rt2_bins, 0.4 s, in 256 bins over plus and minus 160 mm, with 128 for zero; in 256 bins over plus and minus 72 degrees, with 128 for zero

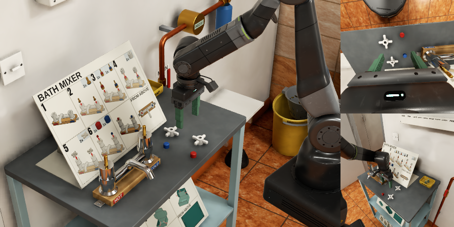R 431 180 118, 0 0 -100, -18 98 0, 75. Base. Camera -501 1161 1046, 59 -58 -56, -70 -72 0

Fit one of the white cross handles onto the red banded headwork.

0 121 93 80 128 128 128 80 128 128 128
